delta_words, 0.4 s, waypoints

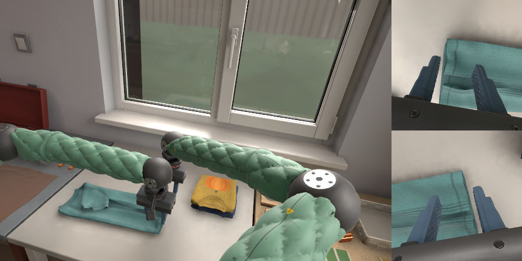R -61 627 685, -7 99 -11, 98 5 -19, 42. L -86 623 566, -3 99 14, -97 -7 24, 42. Base. Camera 686, 3 46 89, 100 -7 0

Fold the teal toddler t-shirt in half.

R left 3 down 39 cw 1 L right 1 down 43 ccw 2 tipright 1
